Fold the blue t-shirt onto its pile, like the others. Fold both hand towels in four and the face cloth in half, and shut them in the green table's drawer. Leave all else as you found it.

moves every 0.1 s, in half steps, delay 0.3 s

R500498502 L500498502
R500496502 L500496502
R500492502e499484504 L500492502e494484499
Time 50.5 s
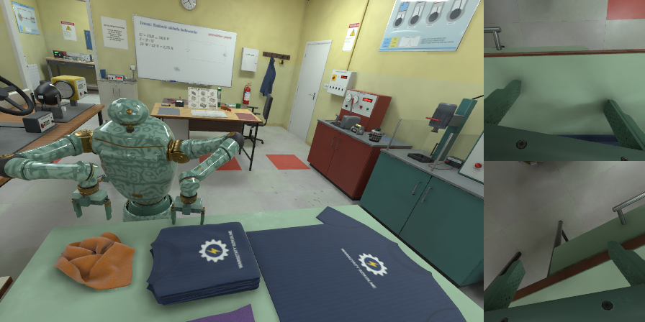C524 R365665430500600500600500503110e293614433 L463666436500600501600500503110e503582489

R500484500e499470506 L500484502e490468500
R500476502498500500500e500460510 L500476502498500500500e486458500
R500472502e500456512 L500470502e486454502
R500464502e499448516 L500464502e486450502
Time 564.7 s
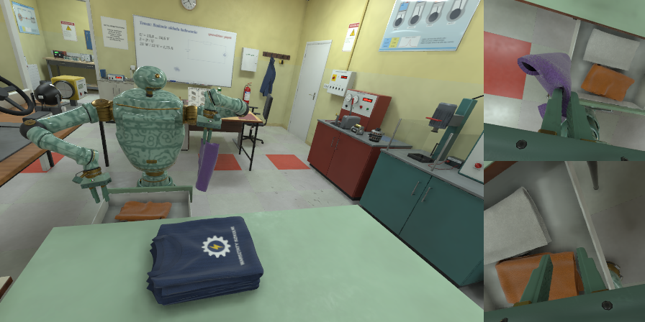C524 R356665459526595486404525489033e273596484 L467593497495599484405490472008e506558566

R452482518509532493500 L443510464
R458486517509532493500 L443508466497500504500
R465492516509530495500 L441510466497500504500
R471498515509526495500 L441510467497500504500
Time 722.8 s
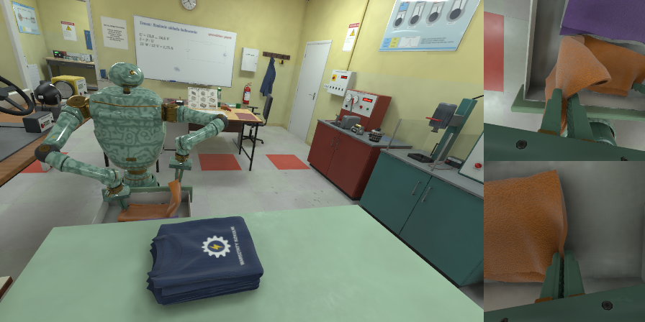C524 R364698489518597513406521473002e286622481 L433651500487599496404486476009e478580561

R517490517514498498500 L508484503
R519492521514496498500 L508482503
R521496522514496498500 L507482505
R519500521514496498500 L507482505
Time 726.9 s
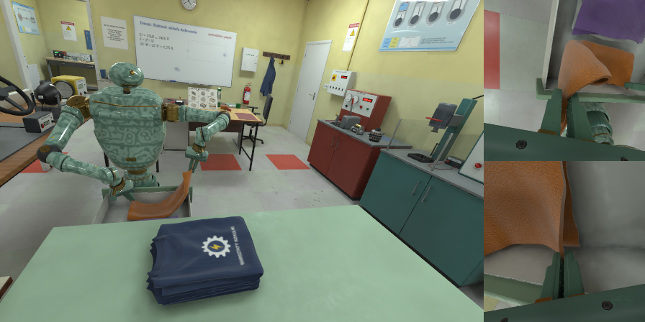C524 R372689497527588538411538475002e287623482 L449638506476597493406475477009e481579579

R502494502501500496500 L513498506499500504500
L511498506499500504500
R500496502 L510498504
L504500503500500502500
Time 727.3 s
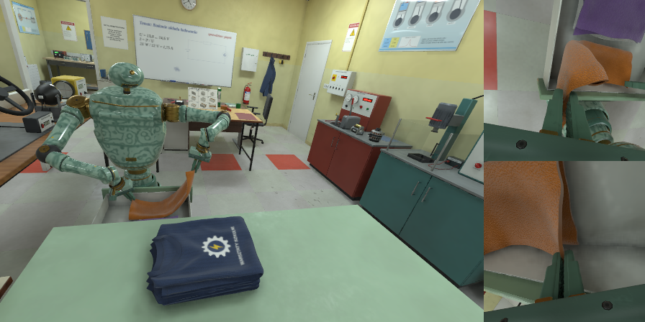C524 R372688498529588539412540475002e286623482 L453638507472596492407471477007e480579583

R500498500
hold
hold
L500498500
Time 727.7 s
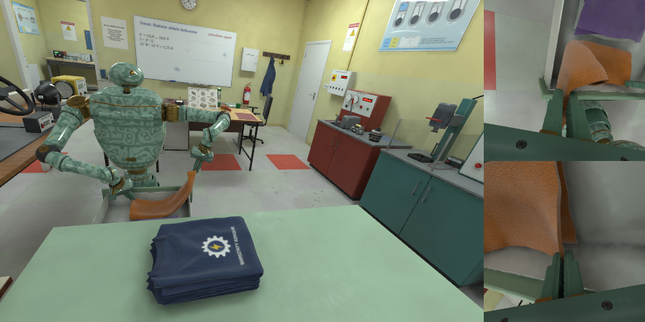C524 R372687498529587539412541475002e286623482 L454638507471595492408469477007e480579583

hold
R502502502
R506504503
R510508504
R513512504498500500500 L500500502
R513516504
R511516504498502502500 L500502502
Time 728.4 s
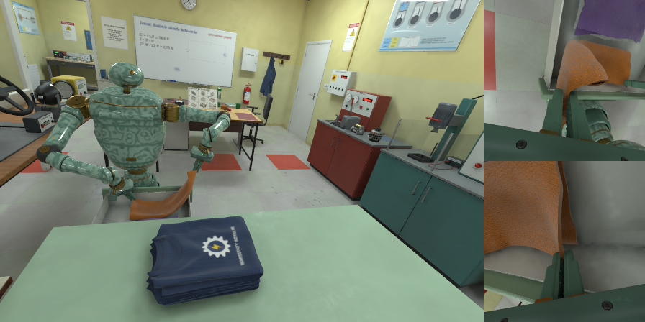C524 R373688498529587539412541475002e287624482 L454638507471595492408469477007e480579583

R510518504498502502500 L498502500
R508518503496502501500 L498502500
R508520503495500503500 L498504500
R506520501497500506500 L498504502
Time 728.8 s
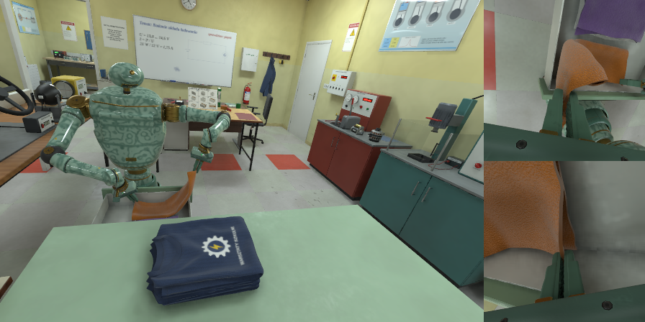C524 R376692499529588537411539475002e291625483 L454639507471595492408469477007e480579583

R504518501497500506500 L498504502
R502514502497502504500 L498502500
R500508502498502502500
hold
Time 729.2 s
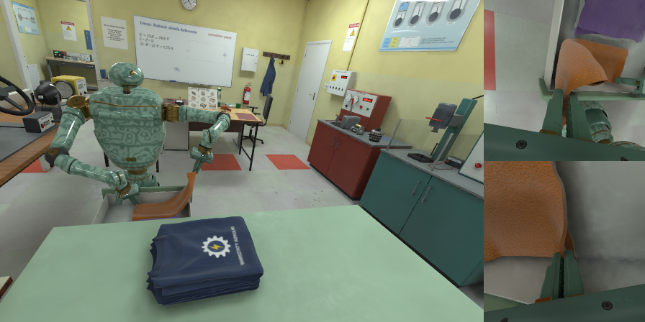C524 R377696499526590535410536475002e294626484 L454640507471595492408469477007e480580583

R500500500
hold
hold
hold
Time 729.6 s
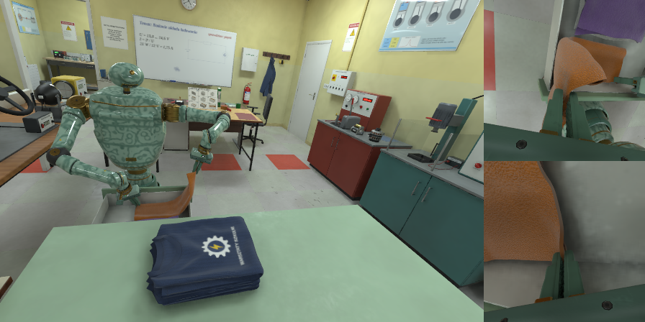C524 R377698499525591534410535475002e295627485 L454640507471595492408469477007e480580583

hold
hold
hold
hold
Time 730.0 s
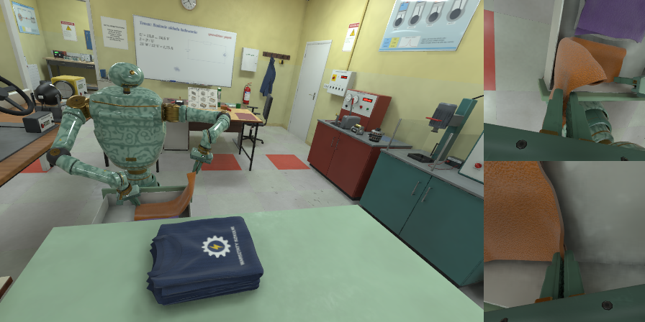C524 R377698499525591534410535475002e295627485 L454640507471595492408469477007e480580583

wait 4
L496504501
L492508499500500498500
R500500500500500502500 L490512498501500496500
L488516498501500494500
R500500500502498502500 L486518498501500492500
L486518498501500494500
L487516496501500494500
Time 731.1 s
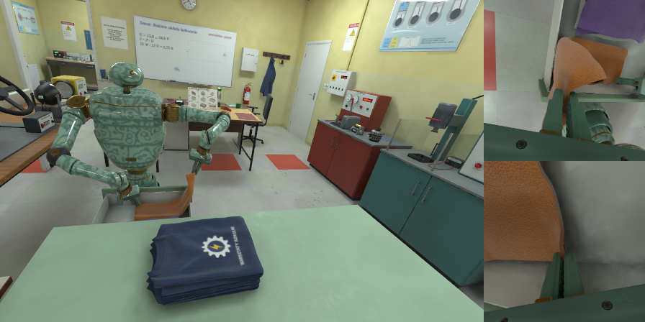C524 R377698499525591534409534475002e295627485 L452642507472596492407471477007e481580582

R500498498 L487516496501500494500
L488514498501500494500e499494482
L492510501501500496500
L496502499500500498500
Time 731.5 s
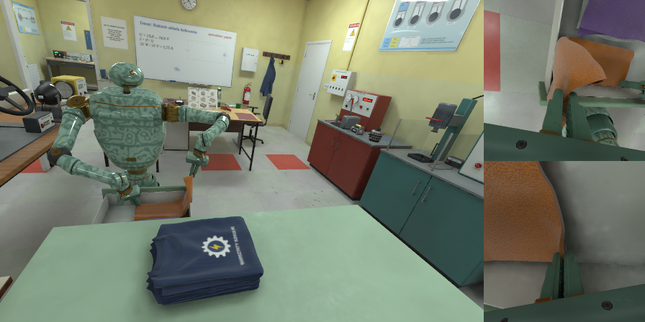C524 R377698499523591535409533474002e296626485 L450646506477597493406476477007e481580579

hold
R500500500 L500500500
hold
hold
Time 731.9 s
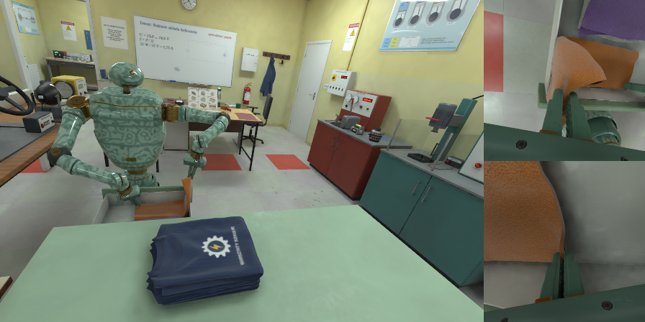C524 R377698499523591535409533474002e296626485 L448648506480598494405479477007e481579577

R498500502499500504510 L500498502500500498500
R496498499499500506509
R494498497
R492498499499500504505
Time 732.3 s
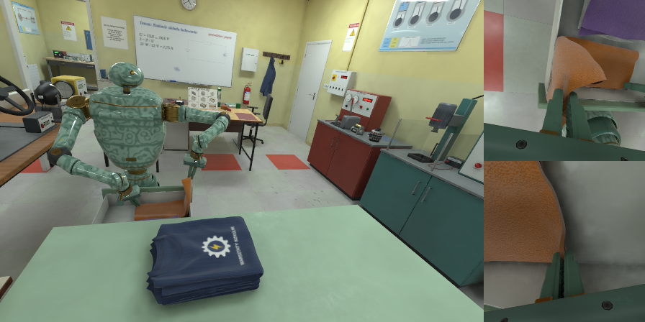C524 R377698499523591535409533474002e296626485 L448648506479598494405479477007e481580576

R492498499499500504500
R494498499499500504500
R496500499499500504500
hold
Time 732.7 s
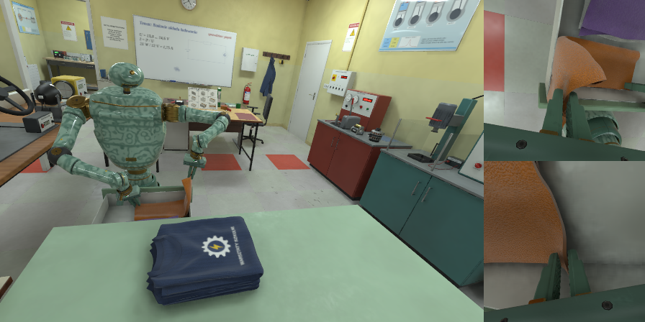C524 R376698498520592534408530474017e297625484 L448648506480598494405479477007e480579576

hold
hold
hold
R489498496497500506500
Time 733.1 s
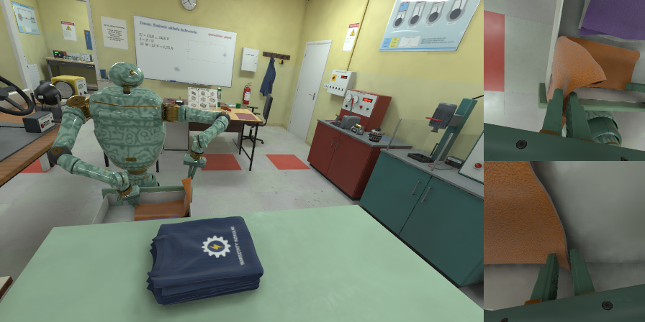C524 R376698498518592534407528474017e297625484 L448648506480598494405479477007e480579576

R475496492496500513500
R464490486493500517500
R459482481491500517500
R464470475490502512500
R470460475489502506503
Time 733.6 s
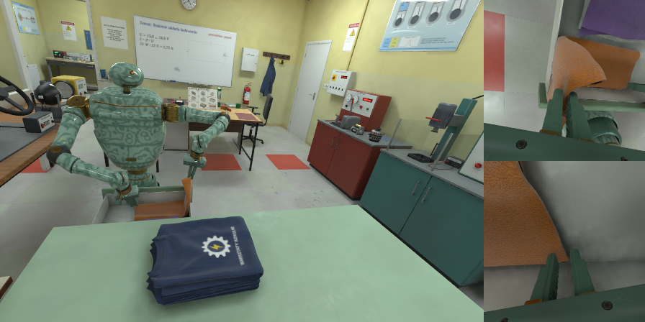C524 R372697497512594532406521473017e297623483 L448648506480598494405479477007e480579576

R476456476487504502500
R480452476486504500500
R484450477486504500500
R484452477488504500500
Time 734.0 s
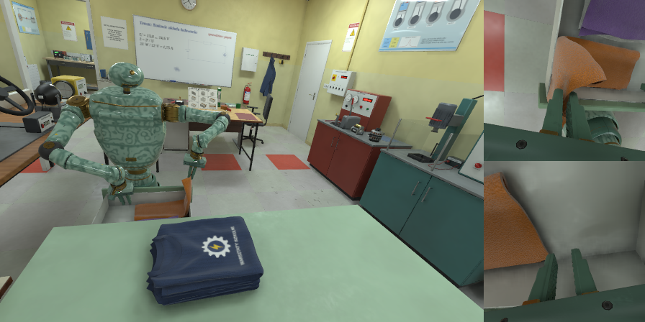C524 R365691492506597524404513474020e294617478 L448648506480598494405479477007e480579576

R482456477488504498500
R478458476486504498503
R474462475488506498500
R470468477490508496500
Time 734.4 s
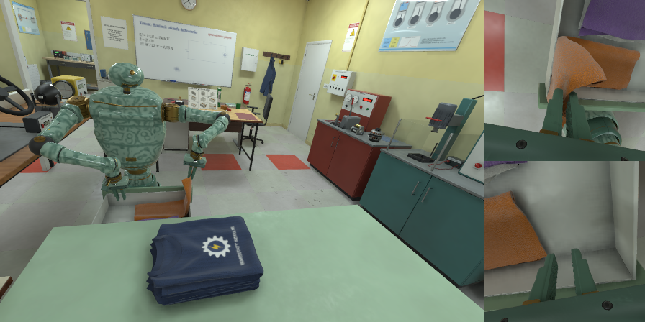C524 R362680486508599514404511476020e288610475 L448648506480598494405479477007e480579576

R466470476493510495500
R462472475493510495500
R458474474493508495500
R455478476492508497500e447476503
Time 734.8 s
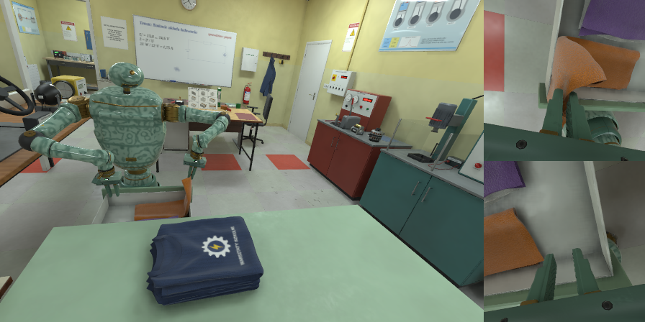C524 R356673481511599505403512480023e281605473 L448648506480598494405479477007e480579576

R461482481492508497500
R470488487494506497500
R485494493
R494498497
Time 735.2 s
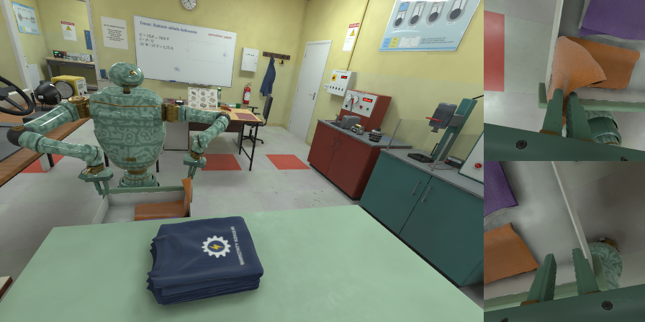C524 R347668476515599499402514485023e269601473 L448648506480598494405479477007e481579576

hold
hold
R498498502 L490498496500500498500
R496498499 L479500492501498494500
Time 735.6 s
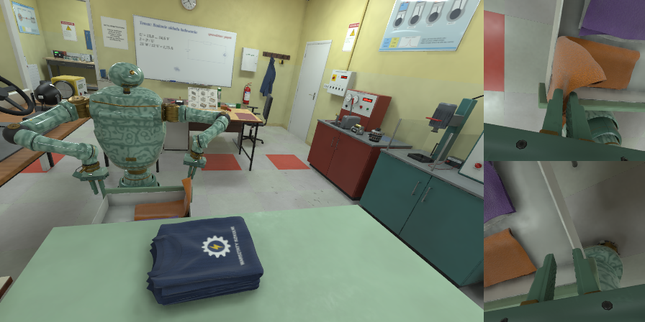C524 R344667474516599497402515487023e265599474 L448648506480598494405479477007e480579576

R492498497500502500500 L467502490504498490500
R490498496500504498500 L460504487504498489500
R489496496 L456506484502500488500
R487496496502502498500 L456506486502500488500
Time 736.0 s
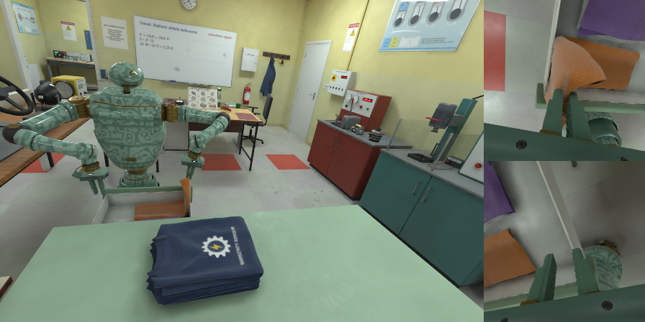C524 R343667474516599497402515487023e264599474 L444648504484599495404483476007e480579572

R489496496 L458508487504498489500
R489496496500502500500 L458510487504498489500
R487496494500504498500 L458510487502500488500
R485496493 L458510487502498488500
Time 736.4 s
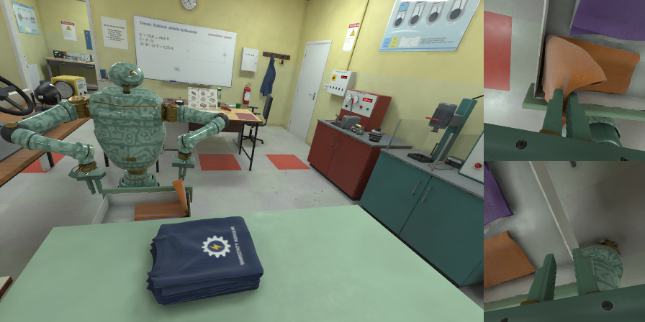C524 R341666473517599498402516489023e262599475 L436650502491600497404491475007e479579564

R485496495 L460514487504498489500
R487496494500502500500 L460518487504498489500
R487496494 L461520489502500488500
R485494493500502498500 L461522489502500488500e466502439
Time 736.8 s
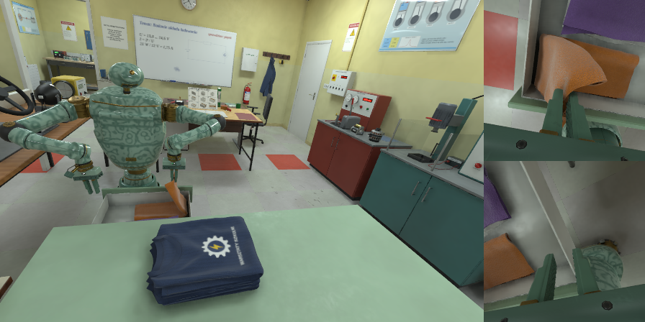C524 R338665472518598498402517491023e258598476 L427652499499600499403499474007e476579552

R483494495500502498500 L461524489502498488500
R483496495 L462524487502498488500
R485496495502502498500 L463526490504500489500
R485494493 L463526490504500489500
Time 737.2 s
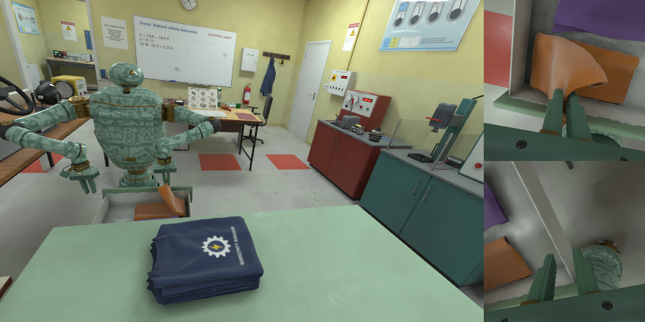C524 R335664470518598498402518492023e255598477 L419657496508600502404508473007e469580539

R483496493500502500500 L463526490502500488500
R483494493500504500500 L463526490502500490500
R485494495 L465528490502500490500
R485494495500502498500 L467530492502500490500
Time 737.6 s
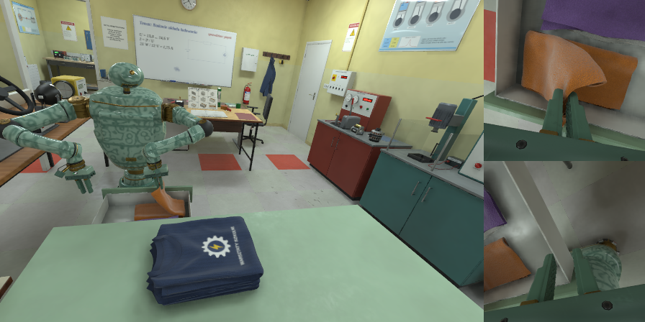C524 R332664469519598498402519494023e252597479 L411663493516599505405517473007e461582528

R483494493500502498500 L467532492502500490500
R483494493500502498500 L467532492503500492500
R483494493500502498500 L469532493503500492500
R485496495 L469532493502500490500
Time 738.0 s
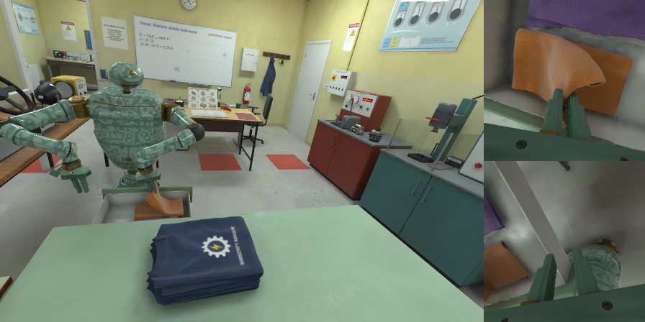C524 R329663468520598498402520496023e248596480 L404669491523597506407524474007e451586519

R485496495502502500500 L469532493502500490500
R483494493502502498500 L469532493502500490500
R483494491500502498500 L469532493501500492500
R483496493500502498500 L471532493501500492500
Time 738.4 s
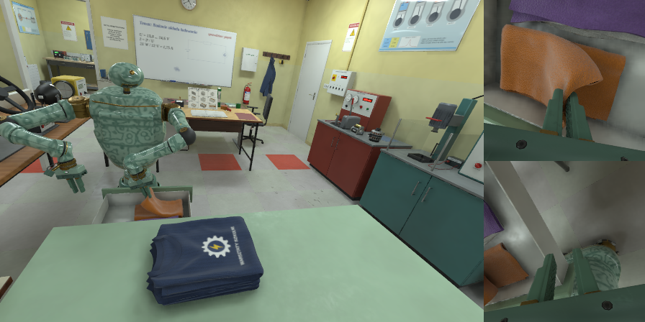C524 R325662466521598498402521497023e245595482 L397676489529595508408530474007e441591513

R489496494 L477528494501500492500
R491496494500502500500 L485520495
L492510499
hold
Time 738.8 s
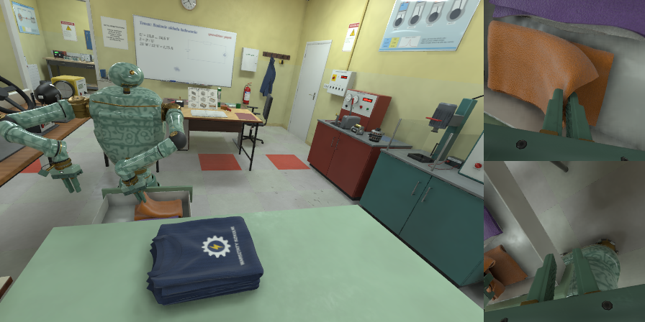C524 R322661464522598499402522499023e241594484 L391684487535593510411537474007e429597508

hold
L500498500500500498500
hold
hold
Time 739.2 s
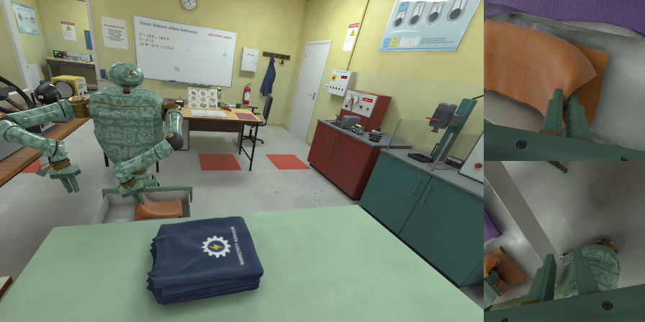C524 R321661464522598499402522499023e241594484 L390686487536593510411537474007e427598508

R494496501500500498500 L496502499501500496500
R488492498 L494504499504500490500
R482490497 L490508498505500485500
R479486494500500498500 L488512498505500483500
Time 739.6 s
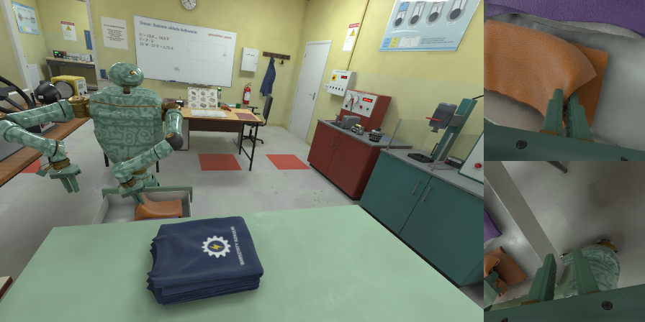C524 R321661464522598499402522499023e241594484 L390686487536593510411538474007e427598507

R477484494 L488514498505500481500
R477484494500500498500 L488514498505500481500
R476484496 L490514498505500481500
R478482496500500498500 L492514499505500481500
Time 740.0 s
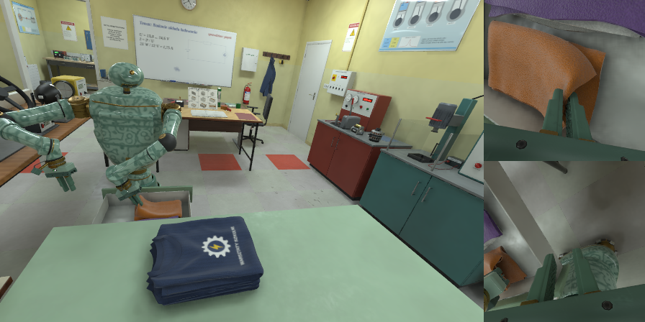C524 R317658463523597499403523500023e238593487 L388688486546588513415548476007e419600505

R479480494 L492516499505502483500
R479480494 L490514498503502482500
R482484497502500498500 L492512501502500486500
R488490498 L496506501502500490500
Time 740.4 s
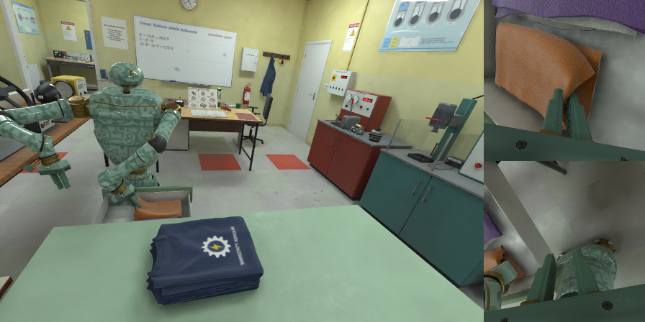C524 R312655462525597499403525500023e234591490 L386691486557580517423560478007e406603505

R494494499 L500504502501500494500
hold
hold
L500498500
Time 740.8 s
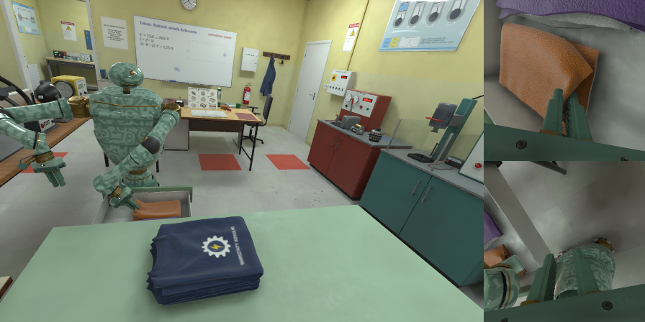C524 R309652461526597500403526500023e231589492 L384694485564574518428567480007e397607506

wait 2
L500500498e502510502
L501502494e501514504
L503504492e499512506
L501502492e497510504
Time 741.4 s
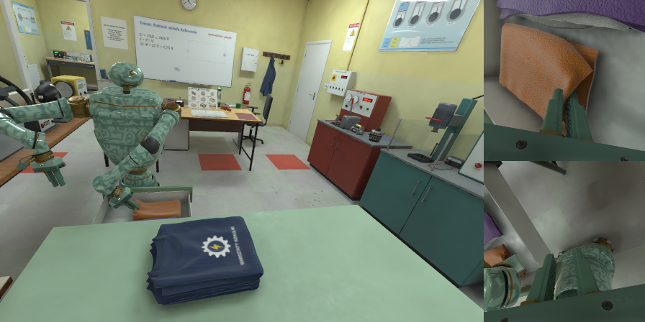C524 R309652461525597500403525500023e231589492 L384694485564574518429567480007e396607506

hold
hold
hold
hold
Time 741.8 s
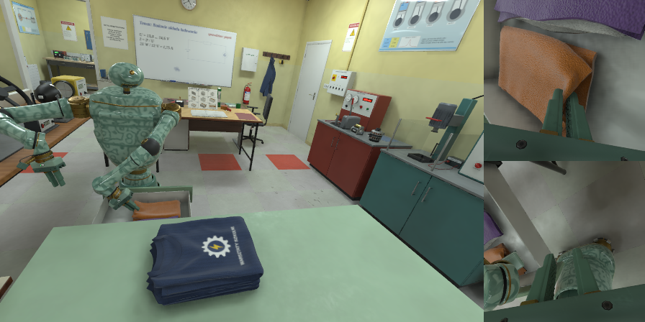C524 R309652461525597500403525500023e231589492 L385695483564574518428567479007e396610507

L498500502500500502503
L496500499499500504511
L494500499499500504500
L494500499499500504500
hold
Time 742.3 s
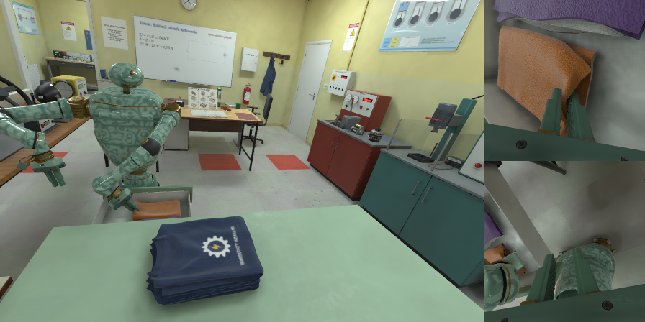C524 R309652461525597500403525500023e231589492 L384695484564575518428566479018e396610507

hold
hold
L490498498497500506500
L477498494496500513500
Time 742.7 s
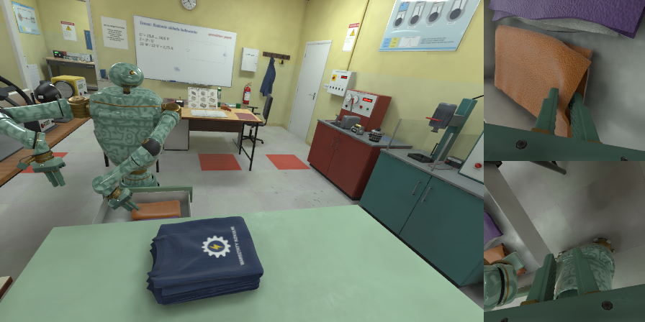C524 R309652461525597500403525500023e231589492 L383695483562577518426564479018e397610507

L465498490494500523500
L457498489491500529500
L457498489490500533500
L463496490490500533500
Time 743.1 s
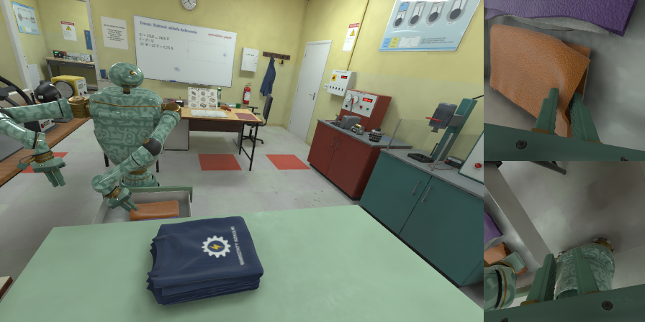C524 R309652461525597500403525500023e231589492 L380695482557581516422559478018e398610507

L477482492491500529500
L491466494494500525500
L501456496494500521500
L506456499493500519504
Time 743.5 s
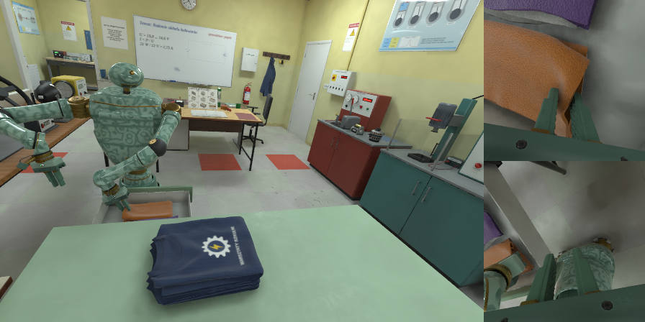C524 R309652461525597500403525500023e231589492 L372694480537592510411538475018e405609507

L510456500493500515500
L514460500494500509504
L520462501495500507500
L524464504495500507503
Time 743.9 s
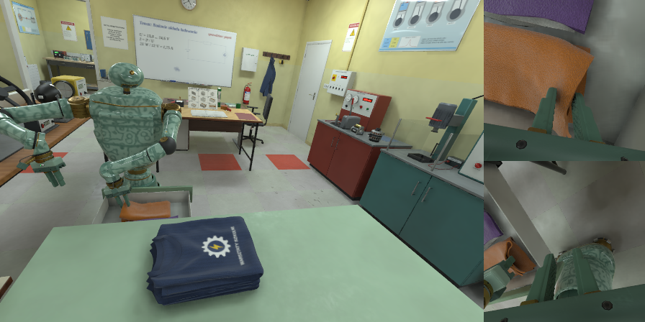C524 R309652461525597500403525500023e231589492 L372685479522597505406523473022e418605507

L528466503494500509500
L532468505494500509503
L535468506495500507500
L537470506495502507500
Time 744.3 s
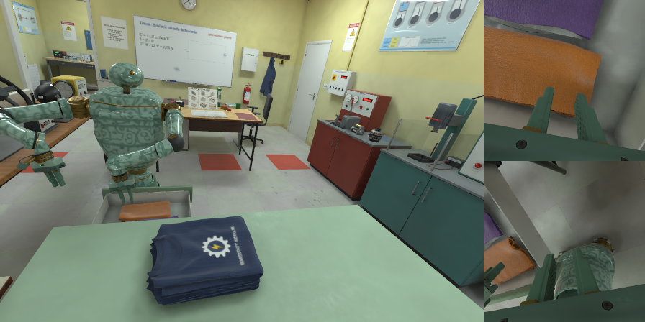C524 R309652461525597500403525500023e231589492 L376677480516599500405516473029e428600508

L534478506495502505500
L526484504497500504500
L512490502
L504496501
